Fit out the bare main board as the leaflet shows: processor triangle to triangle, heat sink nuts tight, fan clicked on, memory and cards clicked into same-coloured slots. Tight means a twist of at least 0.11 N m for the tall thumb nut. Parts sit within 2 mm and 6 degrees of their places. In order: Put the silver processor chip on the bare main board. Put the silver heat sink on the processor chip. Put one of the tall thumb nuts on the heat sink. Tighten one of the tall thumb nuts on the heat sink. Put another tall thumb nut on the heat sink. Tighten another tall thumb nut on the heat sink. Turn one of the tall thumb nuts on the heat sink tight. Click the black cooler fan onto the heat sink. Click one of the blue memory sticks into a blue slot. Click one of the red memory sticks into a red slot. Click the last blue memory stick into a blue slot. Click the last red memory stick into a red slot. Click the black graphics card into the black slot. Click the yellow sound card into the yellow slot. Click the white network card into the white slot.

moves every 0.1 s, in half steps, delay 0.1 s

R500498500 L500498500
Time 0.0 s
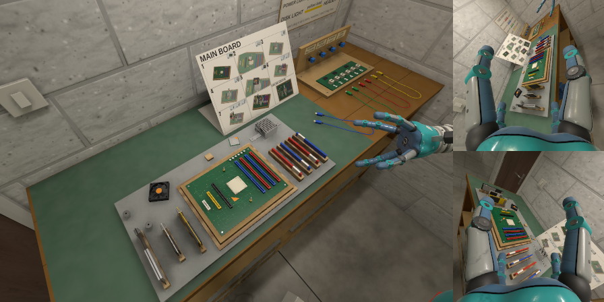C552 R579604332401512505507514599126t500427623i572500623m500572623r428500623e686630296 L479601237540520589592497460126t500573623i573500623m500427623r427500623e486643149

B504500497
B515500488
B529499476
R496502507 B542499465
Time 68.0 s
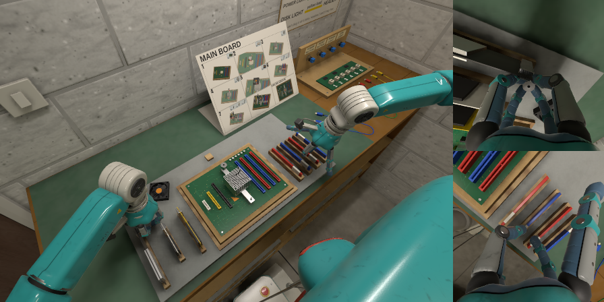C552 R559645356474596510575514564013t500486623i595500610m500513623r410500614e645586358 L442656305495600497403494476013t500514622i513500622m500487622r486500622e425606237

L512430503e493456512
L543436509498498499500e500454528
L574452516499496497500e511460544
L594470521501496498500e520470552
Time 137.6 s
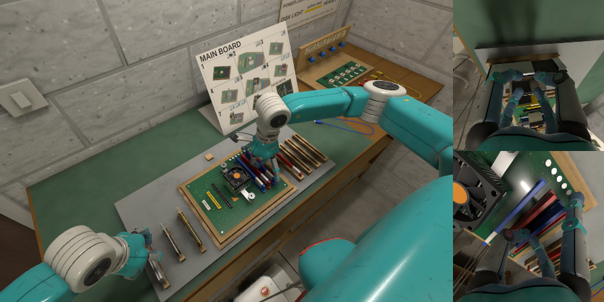C552 R522651348495600496578506562000t500494622i581500620m500507622r424500622e596602365 L449643284508596527401504516029t500521623i521500623m500479623r479500623e415580204

hold
R503494499t500513492i502500499m500481488
R502492501t500501500i501500500m500499500
Rt500499500m500501500
R501490498t500498499m500502499
R501484498t500498499i499500500m500502499
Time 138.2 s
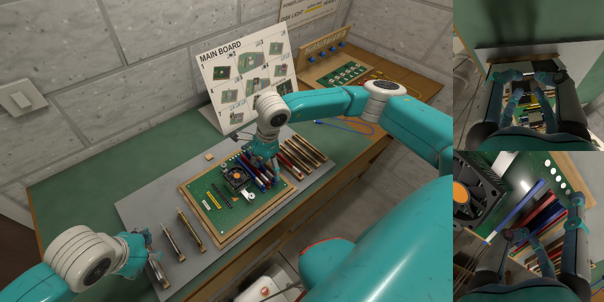C552 R522650348495600496578506562004t500492623i581500620m500509623r424500622e596602365 L449643283508596527401504516029t500521623i521500623m500479623r479500623e415580204

R504478500t500498499i501500500r499500499
R520472505t500498500i503500499m500502500r495500498
R539470512t500498501i509500494m500502501r489500494
R562478521499500502500t500498501i511500492m500502501r487500492
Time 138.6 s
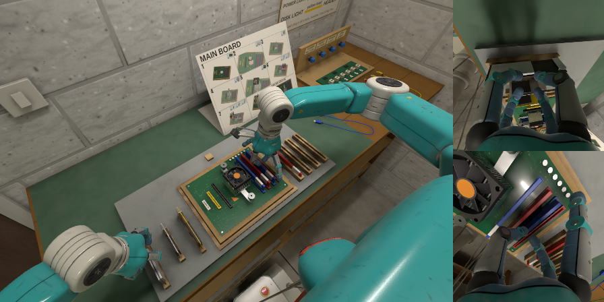C552 R524646348495600496578506562008t500489622i582500619m500510622r422500621e597600366 L449643283508596527401504516029t500521623i521500623m500479623r479500623e415580204

R579492528i508500494m500502501r487500491
R580504529t500499500r490500493
R572514524t500499500r493500495
R546526516i503500497
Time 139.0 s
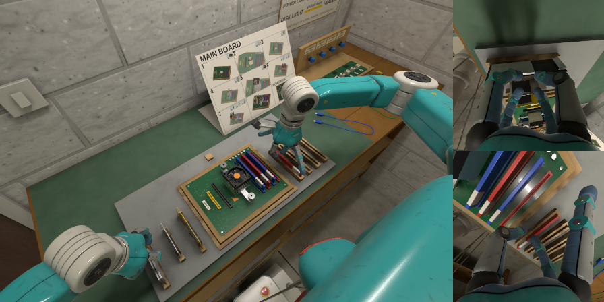C552 R539644354494600496578507562012t500488623i591500613m500512623r407500612e614597367 L450643284508596527401504516029t500521623i521500623m500479623r479500623e415580204

R519532507i503500497
R506522501r499500499
Ri504500497r499500499
hold
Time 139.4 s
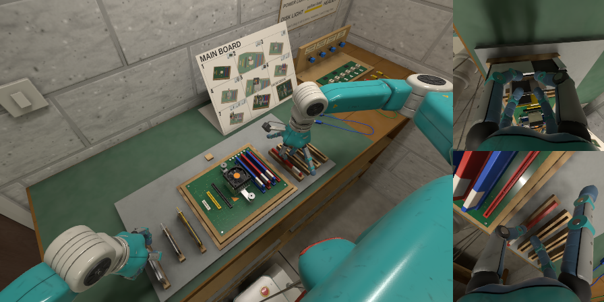C552 R545650356495600496578507562013t500487623i591500613m500513623r405500609e621599365 L449643284508596527401504516029t500521623i521500623m500479623r479500623e415580204

hold
R501510498i503500497
R501522498i503500497
R501524498
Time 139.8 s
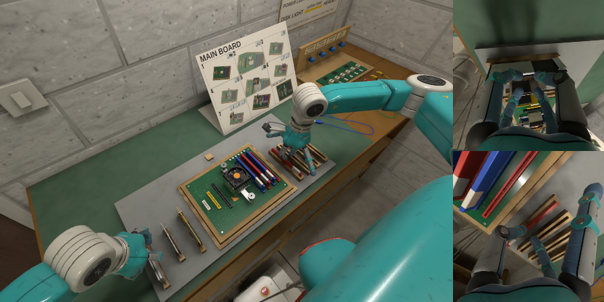C552 R545651356495600496578507562013t500487623i594500611m500513623r404500609e621599365 L449643283508596527401504516029t500521623i521500623m500479623r479500623e415580204

R501522498
R501516498
R501508498t500504500m500497500
R500504500t500505500m500496500
